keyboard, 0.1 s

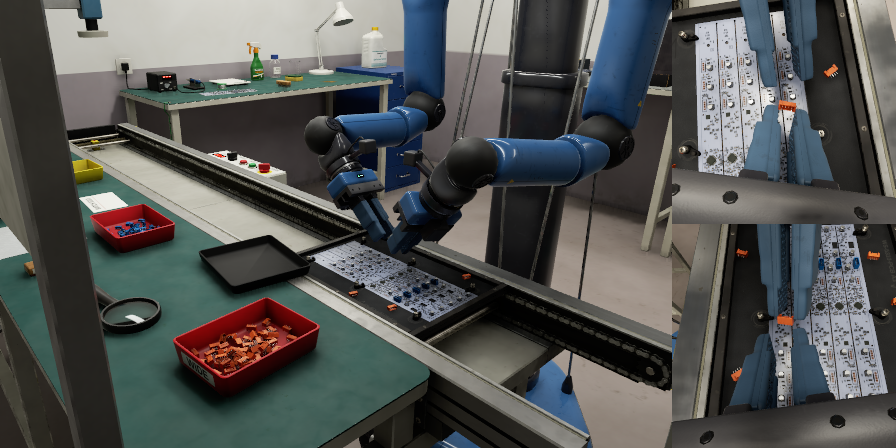R 84 381 928, 48 67 -56, -68 -12 -73, 18. L 112 388 885, -39 79 47, 89 18 43, 13. Base. Camera 1215, 0 37 93, 100 0 0

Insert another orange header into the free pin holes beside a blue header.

R> d2 w1 k2 q6 j6 x18 L> a1 s4 k5 e9 j4 x12
